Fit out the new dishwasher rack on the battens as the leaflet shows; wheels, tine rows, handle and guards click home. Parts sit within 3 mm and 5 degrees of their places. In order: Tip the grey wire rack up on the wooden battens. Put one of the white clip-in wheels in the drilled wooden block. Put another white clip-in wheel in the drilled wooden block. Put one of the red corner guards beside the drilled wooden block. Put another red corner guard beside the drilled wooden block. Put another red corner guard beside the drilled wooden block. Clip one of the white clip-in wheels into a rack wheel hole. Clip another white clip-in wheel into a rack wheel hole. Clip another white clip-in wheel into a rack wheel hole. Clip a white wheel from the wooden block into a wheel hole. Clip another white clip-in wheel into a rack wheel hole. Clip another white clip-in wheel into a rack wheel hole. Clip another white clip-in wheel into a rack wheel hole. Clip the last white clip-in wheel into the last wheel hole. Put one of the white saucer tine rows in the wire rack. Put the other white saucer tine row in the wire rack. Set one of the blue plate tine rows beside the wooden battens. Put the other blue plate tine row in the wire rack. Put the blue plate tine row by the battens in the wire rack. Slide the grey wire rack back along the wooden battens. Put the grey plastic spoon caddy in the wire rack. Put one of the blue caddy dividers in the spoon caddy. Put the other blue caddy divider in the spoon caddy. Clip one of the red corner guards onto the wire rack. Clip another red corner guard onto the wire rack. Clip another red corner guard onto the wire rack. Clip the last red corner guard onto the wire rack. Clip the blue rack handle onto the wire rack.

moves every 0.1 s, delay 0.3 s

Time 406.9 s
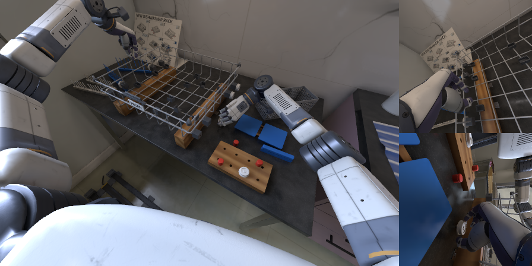C551 R528620366445577533448500415027t515518624i515576625m506543574r490541566l479539560e585580296 L424569417499600500475500403004t515467624i516439626m506456574r490460566l478461560e395543318

Rt500504500i500495500
Ri500495500
Rt500501500i500498500
Rt500504499i500495499m500500499l500500499
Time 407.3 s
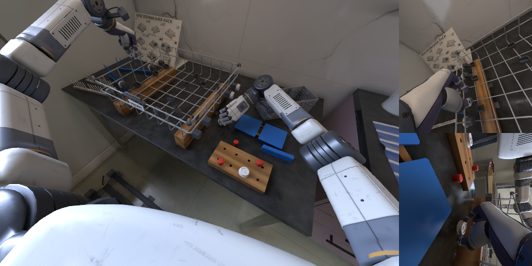C551 R528620366445577533448500415020t515521624i515571625m506543574r490541566l479539560e585580296 L424569417499600500475500403004t515467624i516439626m506456574r490460566l478461560e395543318

Rt501510498i501490497m500500497r500500497l501500497
Rt501514497i502486496
Rm500500497r500500497l501501497
Rt501515497m500500497r500500497l501500497
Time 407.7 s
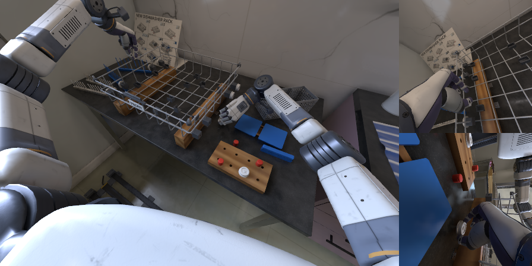C551 R528620366445577533448500415019t515522624i515569626m506543574r490541566l479539560e585580296 L424569417499600500475500403004t515467624i516439626m506456574r490460566l478461560e395543318

Rm500500497l500500498
Ri501487497m500500497r500500497l500500498
hold
Rm500500497r500501497l500501498 L499500500
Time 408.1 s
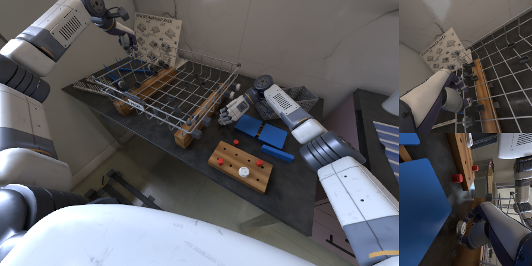C551 R528620366445577533448500415017t515524624i516567625m506543571r490541562l479540556e585580296 L424569417499600500475500403004t515467624i516439626m506456574r490460566l478461560e395543318

R500497500 L495500498500502500500
R500492500m500500497r500501498l500501498 L490500495500505500500
R500483500 L482501492500508500500
R500474500m500501498r500501498l500501499e506487502 L478501491500510499500
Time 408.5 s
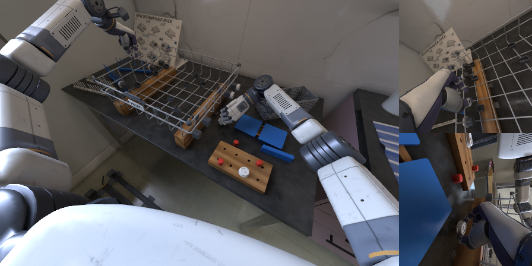C551 R528620366445577533448500415016t515524624i515568625m506543567r490540559l479540554e585580296 L424569417499600500475500403004t515467624i516439626m506456574r490460566l478461560e395543318

R500465500e507482504 L481501492500509499500
R500459500 L486501494500506500500
R500456500 L493500497500503500500
R500454500
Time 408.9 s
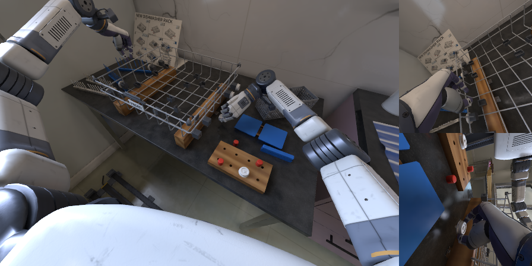C551 R528615366445577533448499415016t515524624i515568625m506543564r490542557l478541552e587577296 L419570414499600500466500406004t515467624i516439626m506456574r490460566l478461560e391545315

R500455499500499500500
R500458499501498499500
R501465498504496499500e502479502
R501471496507493498500
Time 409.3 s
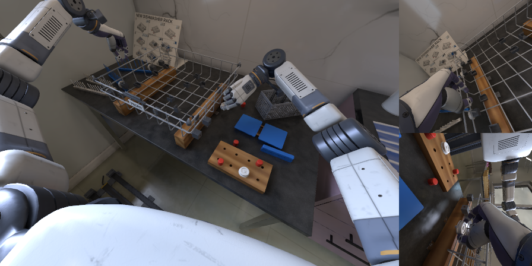C551 R528595366445577533448500415017t515524624i515568625m506544563r490542556l478541551e588568298 L414570412500600501459500409004t515467624i516439626m506456574r490460566l478461560e390545314

R502478493510490497500
R502483493512488497500
R503485492513487497500
R503485492513487497500
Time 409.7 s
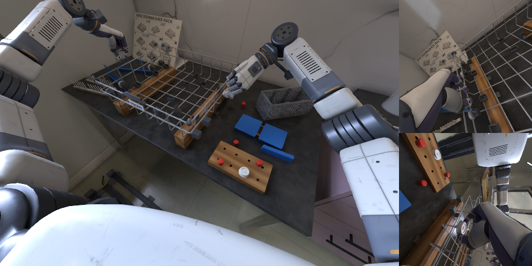C551 R528579365444576534453506412017t515524624i515568625m506544563r490542556l478541551e589560299 L414570412500600500459500409004t515467624i516439626m506456574r490460566l478461560e390545314

R503485492513487497500
R503485493513487496500
R502485493513487496500
R502485492513487496500
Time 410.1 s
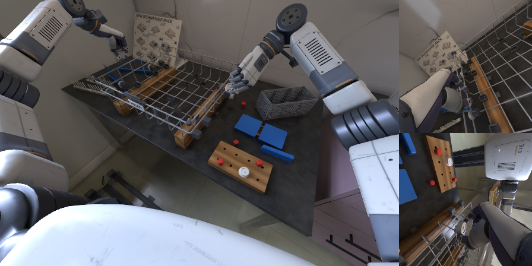C551 R529572362441571538471525408017t515524624i515568625m506544563r490542556l478541551e591556298 L414570412500600500459500409004t515467624i516439626m506456574r490460566l478461560e390545314

R502486492512487497500
R503487493511488497500e506490497
R502490495508491497500e505490497
R501493497506494498500
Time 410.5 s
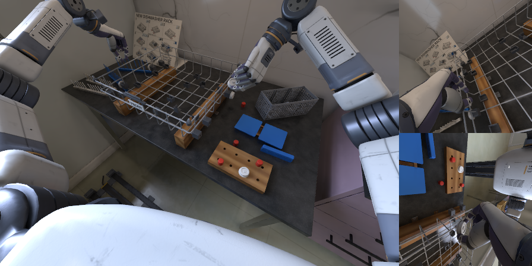C551 R530566359438568539488542410017t515524624i515568625m506544563r490542556l478541551e594553297 L414570412500600500459500409004t515467624i516439626m506456574r490460566l478461560e390545314

hold
hold
hold
Rt500514496m500501499r499501500 B501504500
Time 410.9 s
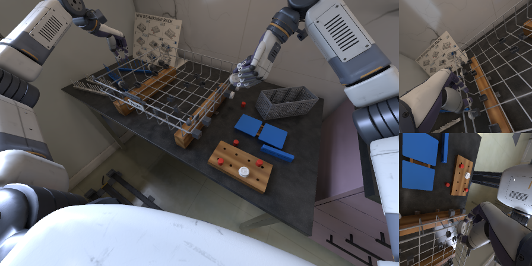C551 R531560356434564539505556417017t515524624i515568625m506544563r490542556l478541551e596549296 L414570412500600500459500409004t515467624i516439626m506456574r490460566l478461560e390545314

B505516500
B508529499
B509536499
B509531500
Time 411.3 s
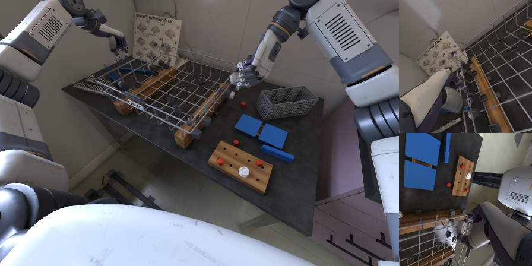C551 R531560356434564539505556417017t515524624i515568625m506544563r490542556l478541551e596549297 L414570412500600500459500409004t515467624i516439626m506456574r490460566l478461560e389545314

B505516500
hold
hold
hold
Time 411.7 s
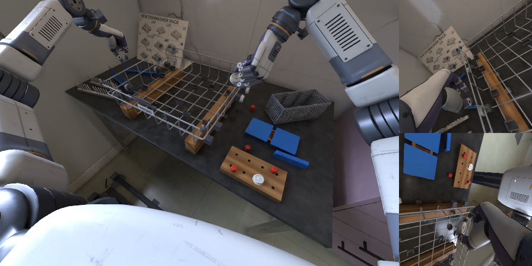C551 R531560356434565539506556417017t514525624i515568625m506545562r490543556l478541551e597549296 L414570412500600500459500409004t515467624i516439626m506456574r490460566l478461560e391545314

hold
hold
hold
hold
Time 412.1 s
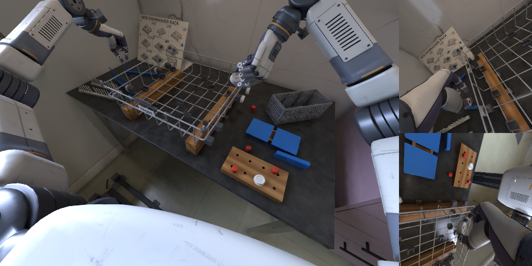C551 R531560356434564540505556417017t514525624i515568625m506545562r490543556l478541551e595549297 L414569413500600501459500409004t515467624i516439626m506456574r490460566l478461560e389545315

hold
hold
hold
R500492500
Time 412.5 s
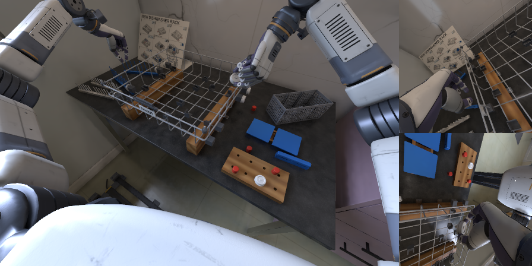C551 R531560356434564539505556417017t514525624i515568625m506545562r490543556l478541551e596549296 L414570412500600500459500409004t515467624i516439626m506456574r490460566l478461560e390545314

R500482500
R498470500
R497464500e490471503
R497467501e493468499
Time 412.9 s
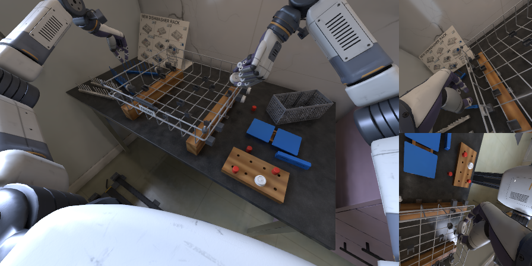C551 R531560356434564539505556417017t514525624i515568625m506545562r490543556l478541551e596548296 L414570412500600500459500409004t515467624i516439626m506456574r490460566l478461560e390545314

R499477500e497474497
R500488500t501513497i502486496e498486499
Re500496499
hold
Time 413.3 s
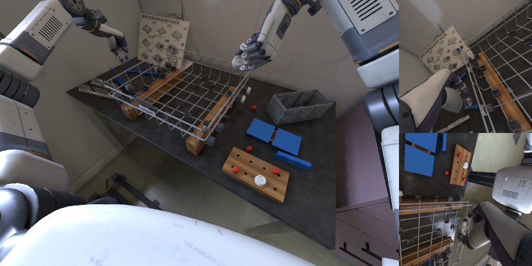C551 R530546356434564539505556417017t514525624i515568625m506545562r490543556l478541551e592537297 L414570412500600500459500409004t515467624i516439626m506456574r490460566l478461560e390545314

hold
hold
R501500500500501500500
R503500500499503500500
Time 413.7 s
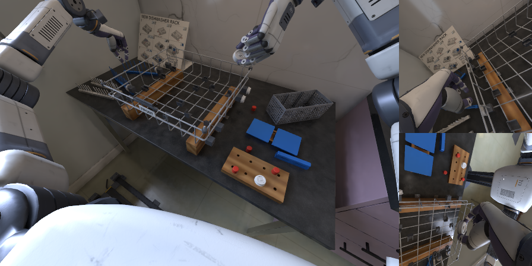C551 R530543356434564539505556417017t514524624i515568625m506545562r490543556l478541551e592534296 L414570412500600500459500409004t515467624i516439626m506456574r490460566l478461560e390545314

R506500500499505499500
R509501500499508499500
R512501499499511498500
R515501499498514497500
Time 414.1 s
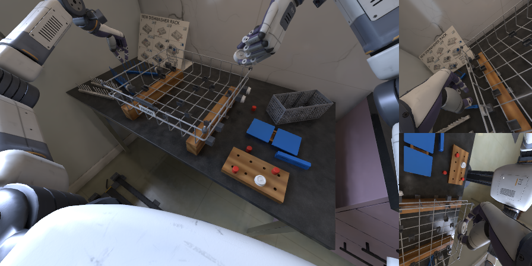C551 R531543357436565541503555417017t514524624i515568625m506545562r490543556l478541551e592534296 L414570412500600500459500409004t515467624i516439626m506456574r490460566l478461560e390545314

R518500499497516497500
R521501498497519497500
R523501496496522497500
R525501495495524497500
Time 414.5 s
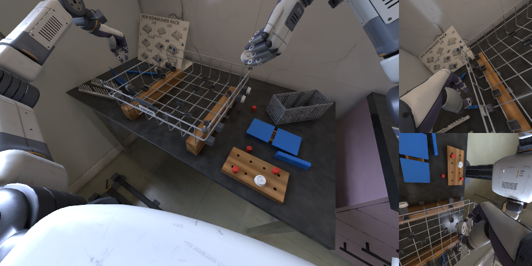C551 R536543357444567548492554416017t514524624i515568625m506545562r490543556l478541551e597534294 L414570412500600500459500409004t515467624i516439626m506456574r490460566l478461560e390545314

R526501494495526497500
R527501493494528497500
R529501491493530498500
R530501489492532499500
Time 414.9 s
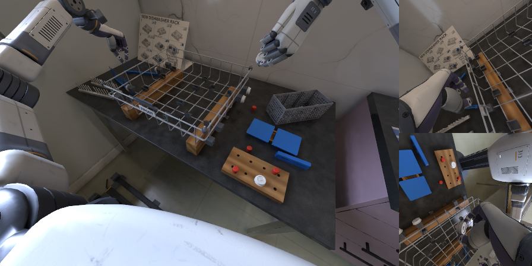C551 R548544356468573560464549421017t514524624i515568625m506545562r490543556l478541551e604534289 L414570412500600500459500409004t515467624i516439626m506456574r490460566l478461560e390545314

R530502487491534500500
R529502486491535501500
R528502484491536502500
R527502482491537503500
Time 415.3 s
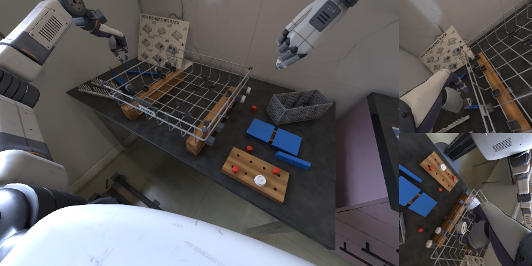C551 R562545351498580559433543440017t514524624i515568625m506545562r490543556l478541551e612534283 L414570412500600500459500409004t515467624i516439626m506456574r490460566l478461560e390545314

R526503481491538504500
R524504481492538506500
R522504480493538507500
R520505480493537508500
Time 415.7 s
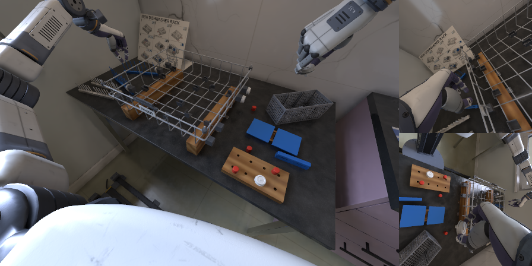C551 R573546345521587545411536473017t514524624i515568625m506545562r490543556l478541551e620534274 L414570412500600500459500409004t515467624i516439626m506456574r490460566l478461560e390545314

R517505480495537509500t502513497
R515505481496536509500
R513505481497535509500e514502471
R512505483499534509500e513500469
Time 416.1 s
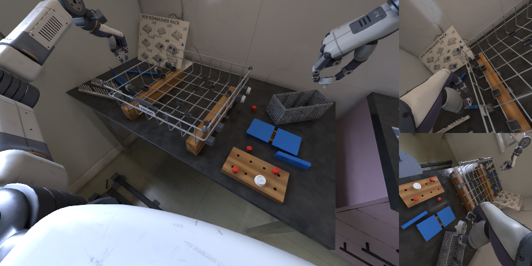C551 R585548334530594516407525529017t514524624i515568625m506545562r490543556l478541551e628536264 L414570412500600500459500409004t515467624i516439626m506456574r490460566l478461560e390545314

R510505484500532508500
R508505485501529508500
R507505486501527507500
R506505487502525507500
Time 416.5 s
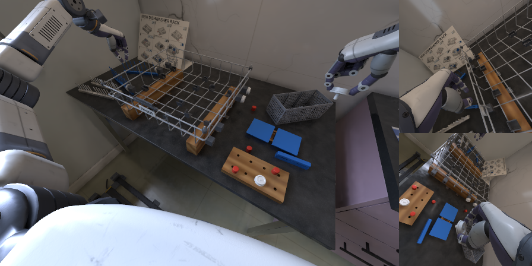C551 R590551326521598500431515571017t515524624i515568625m506545562r490543556l478541551e635537251 L414570412500600500459500409004t515467624i516439626m506456574r490460566l478461560e390545314

R504504489502524506500e505500478
R504503490502521505500
R503503491502518504500
R503503493502516503500
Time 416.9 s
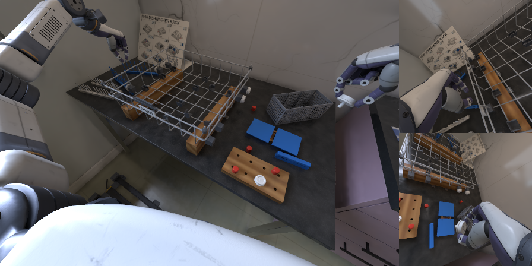C551 R592553320509599496463507593017t515524624i515568625m506545562r490543556l478541551e638540240 L414570412500600500459500409004t515467624i516439626m506456574r490460566l478461560e390545314

R502503494502514503500
R501502495502511502500
R501501495502509501500
R501501497502507501500
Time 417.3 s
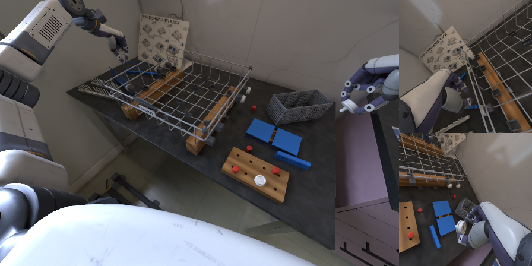C551 R593554316503600497488503599017t515524624i515568625m506545562r490543556l478541551e640540233 L414570412500600500459500409004t515467624i516439626m506456574r490460566l478461560e390545314

R501501498501504501500
hold
R500500500
hold
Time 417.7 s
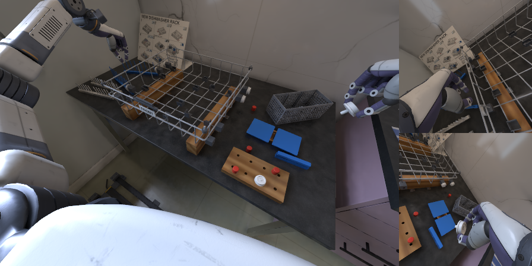C551 R594555315501600500500500600017t515524624i515568625m506545562r490543556l478541551e640541230 L414570412500600500459500409004t515467624i516439626m506456574r490460566l478461560e390545314

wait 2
R496504501499502502500 L494504498500503500500
R491508503499504505500 L487510496500505500500
R484515506498506508500 L482519495500507500500
R479520508497507511500e499501508 L484525494500507500500
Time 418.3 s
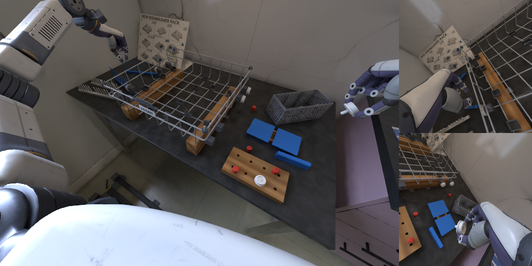C551 R594555314500600500502500600017t515524624i515568625m506545562r490543556l478541551e640541230 L414570412500600501459500409004t515467624i516439626m506456574r490460566l478461560e390545314

R476524510497509513500 L490527495500505500500
R475525510497510514500 L497526497
R474527510496510515500 L501520499
R474527510496510515500 L501513500
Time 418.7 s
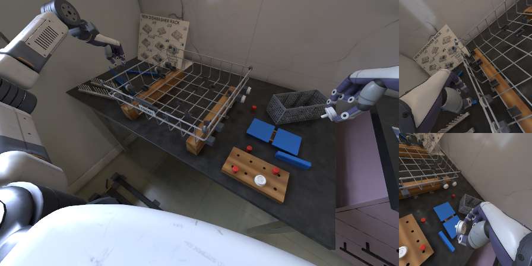C551 R586562317486599497511505599017t515524624i515568625m506545562r490543556l478541551e640541233 L407578410500600500450500413004t515467624i516439626m506456574r490460566l478461560e387548312

R473527510496510514500 L501506500
R473527510496510514500
R473527510497509514500
R473527509497509515500t500513497
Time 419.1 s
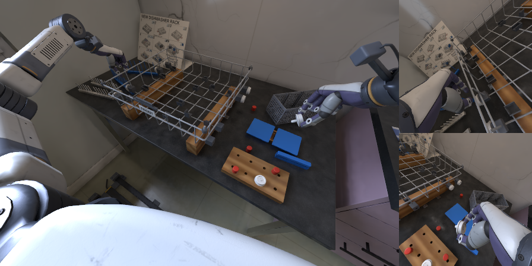C551 R574573321465593495524514596017t515524624i515568625m506545562r490543556l478541551e639544238 L407586409500600500449500414004t515467624i516439626m506456574r490460566l478461560e385551310

R474527509497510515500e497511513
R474527509496510514500
R473527509496510514500
R473527509497510514500 L500501500
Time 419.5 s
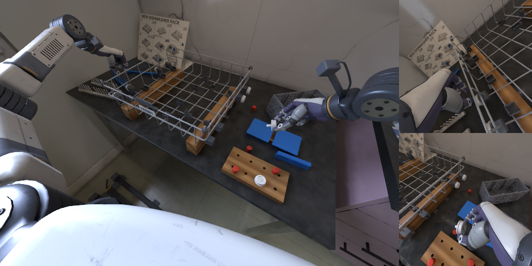C551 R562583325447585496532524592017t515524624i515568625m506545562r490543556l478541551e638550245 L407586409500600501449500414004t515467624i516439626m506456574r490460566l478461560e385551310

R473528509497510514500
R473527509496510514500
R474524509497509513500
R476520510498508511500
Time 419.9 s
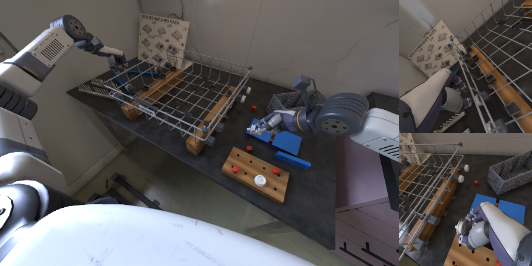C551 R549596330429570501539538584017t514524624i515568625m506545562r490543556l478541551e636556251 L407586409500600501449500414004t515467624i516439626m506456574r490460566l478461560e385552310

R480513509498505507500e491511515
R484507507499503504500
R489503506
R494501503
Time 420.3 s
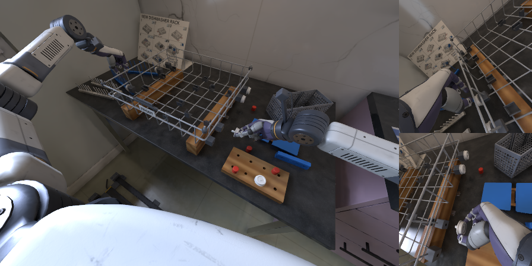C551 R538605333419557507541548577017t514524624i515568625m506545562r490543556l478541551e632566257 L407586409500600501449500414004t515467624i516439626m506456574r490460566l478461560e385552310

R498500501
hold
hold
hold
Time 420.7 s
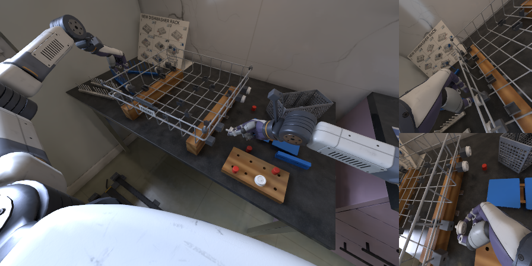C551 R533606336417555509541551576017t514524624i515568625m506545562r490543556l478541551e629568262 L407586409500600501449500414004t515467624i516439626m506456574r490460566l478461560e385552310

hold
R499500501 L501500499
R498500501 L502500498
R496499501499501499500 L504500498
R495499502499502499500 L505500498
R495499503500502499500 L504500498
R495500503 L502500498
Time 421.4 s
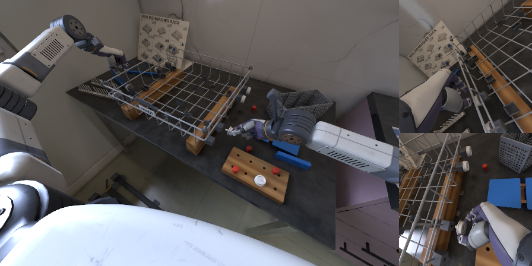C551 R533606336417555509541550576017t514524624i515568625m506545562r490543556l478541551e628568263 L408586409500600501449500414004t515467624i516439626m506456574r490460566l478461560e385552310

R494500502
R494500503
R494500504 L500500500
R494500504
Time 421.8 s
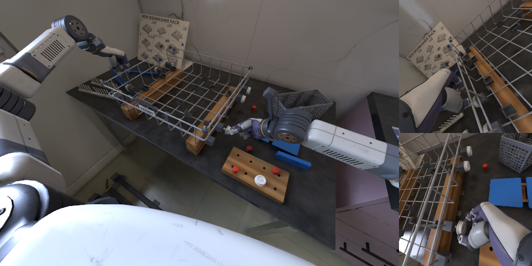C551 R530606337418556511544550574017t514524624i515568625m506545562r490543556l478541551e627568265 L409586408500600501449500414004t515467624i516439626m506456574r490460566l478461560e384552309

R495500503
R497500502
R498500501
hold
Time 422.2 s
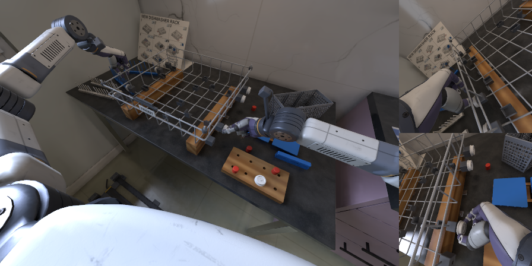C551 R528606339418556511544550575017t514524624i515568625m506545562r490543556l478541551e625569268 L409586408500600501449500414004t515467624i516439626m506456574r490460566l478461560e384552309

hold
R499500499t501507499i501493499
R499499499t501500500i500501500
R499499499t500498500i500502500
Rt500496500i500504500
Rt500494500i500506500m500499503r500499502l500499501
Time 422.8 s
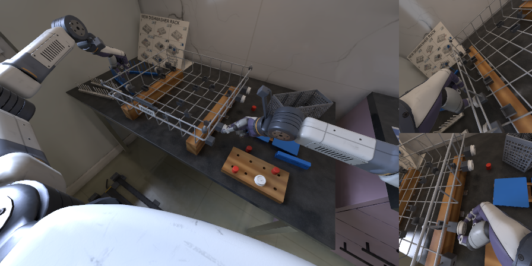C551 R527606339418556511544550574017t513524624i515568625m506545562r490543556l478541551e624569269 L409586408500600501449500414004t515467624i516439626m506456574r490460566l478461560e384552309

Rt501496500i500506500m500499506r500500504l500499504
Ri500503500r500499504l500499503
Rm500500506r501497504l501499505
R502500499m500500506r500498504l501499504
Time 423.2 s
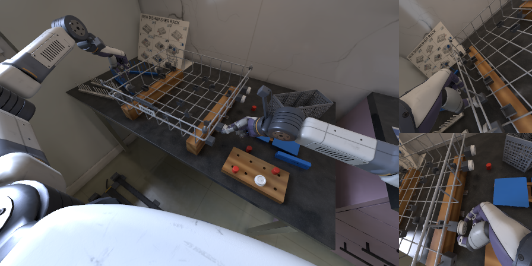C551 R527606339418556511544550574024t513520624i514573625m506545563r490543557l478541551e625569269 L409586408500600501449500414004t515467624i516439626m506456574r490460566l478461560e384552309

R505500497m500499505r500498504l501499504
R506499494r500500502
R506498492r500500502
R502496491m500500501
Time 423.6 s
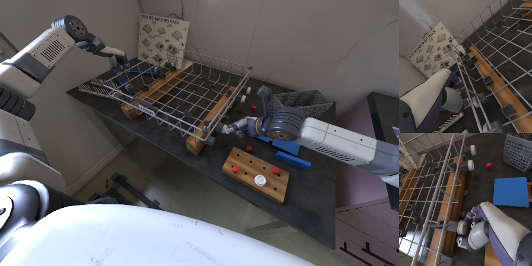C551 R527606339418556511544550574027t514518624i514576625m506544571r490540562l478539557e625569268 L409586408500600501449500414004t515467624i516439626m506456574r490460566l478461560e384552309

R497493490r500501502
R495493492t501510499i501490499m500500499r500501500
R495495494t501502500i501497500m500501500r500500501
R495498497t502514498i502485497m500500499r500500499l500500499
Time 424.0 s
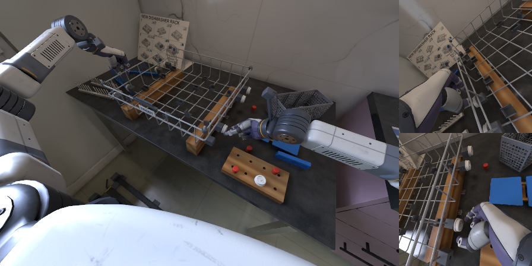C551 R529605335418556511544550574026t514518624i514576625m506543574r490540565l479539559e627568265 L409586408500600501449500414004t515467624i516439626m506456574r490460566l478461560e384552309

R496499500t500497501i500503501m500500501r500500501l500500501 L501500500
R495499502e498496505 L502500499
R493499502i499509501r500500501 L504500497
R490499503i500509501 L507501496t500501500
